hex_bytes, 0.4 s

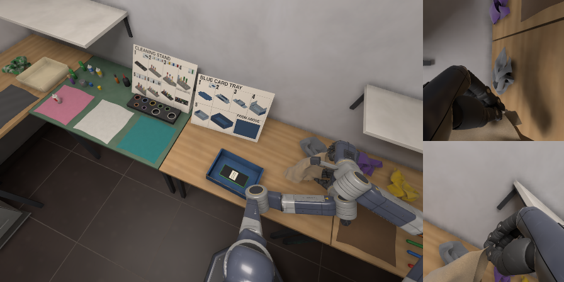R 494 660 343, 20 91 36, 44 -41 80, 0, tips 16 48 121, 22 56 126, 5 49 123, -12 49 122, -27 51 109. L 532 844 300, -30 79 53, -88 -1 -48, 0, tips 13 -43 125, 23 -49 125, 3 -50 127, -13 -47 122, -28 -49 109. Base. Camera 1004, 4 86 50, 100 -5 0

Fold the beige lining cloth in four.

77082E8218058207B4FFF8008008008008008008008008008008008008008008008578FB77D924801954FF5800800800800800800800800800800800800800800800800800800
